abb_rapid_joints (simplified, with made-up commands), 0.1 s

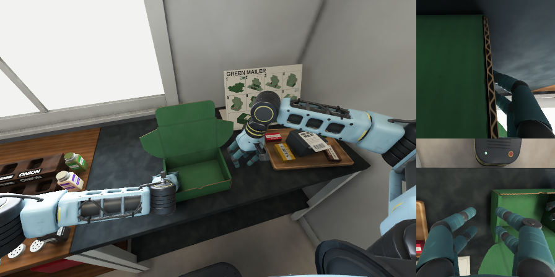R joints 77 65 -82 117 88 -83 -39, 421 -222 145, 0 14 -99, -1 99 14, 30, tips 18 -23 131, 19 23 131, -19 23 131, -19 -23 131. L joints 68 27 -106 111 18 -81 10, 475 56 37, 67 4 -74, 0 100 5, 5, tips 18 7 130, 19 -15 129, -19 -13 130, -19 8 131. Torso joints 712. Base. Head -15 47. Camera 130 -21 612, 66 -18 -73, -26 -97 0
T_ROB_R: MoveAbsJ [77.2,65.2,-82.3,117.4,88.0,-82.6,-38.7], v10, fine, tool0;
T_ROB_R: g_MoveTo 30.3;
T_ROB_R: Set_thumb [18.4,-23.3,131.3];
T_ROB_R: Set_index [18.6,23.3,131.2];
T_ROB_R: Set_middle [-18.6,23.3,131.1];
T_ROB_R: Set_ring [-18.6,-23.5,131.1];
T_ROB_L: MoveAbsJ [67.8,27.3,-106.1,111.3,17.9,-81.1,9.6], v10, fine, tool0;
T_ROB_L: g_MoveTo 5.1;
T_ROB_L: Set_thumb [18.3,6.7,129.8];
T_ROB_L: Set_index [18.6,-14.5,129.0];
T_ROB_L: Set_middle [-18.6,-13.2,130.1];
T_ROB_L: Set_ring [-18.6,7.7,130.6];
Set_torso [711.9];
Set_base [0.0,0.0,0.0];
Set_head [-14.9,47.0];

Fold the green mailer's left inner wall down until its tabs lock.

T_ROB_R: MoveAbsJ [77.2,65.1,-82.3,117.3,88.0,-82.6,-38.7], v10, fine, tool0;
T_ROB_R: g_MoveTo 30.4;
T_ROB_R: Set_thumb [18.4,-24.0,131.3];
T_ROB_R: Set_index [18.6,23.1,131.3];
T_ROB_R: Set_middle [-18.6,23.9,131.2];
T_ROB_R: Set_ring [-18.6,-23.9,131.1];
T_ROB_L: MoveAbsJ [68.0,26.3,-107.0,110.4,17.4,-80.9,10.5], v40, fine, tool0;
T_ROB_L: g_MoveTo 0.0;
T_ROB_L: Set_thumb [18.3,4.7,128.8];
T_ROB_L: Set_index [18.6,-11.5,128.0];
T_ROB_L: Set_middle [-18.6,-8.2,128.1];
T_ROB_L: Set_ring [-18.6,2.7,128.6];
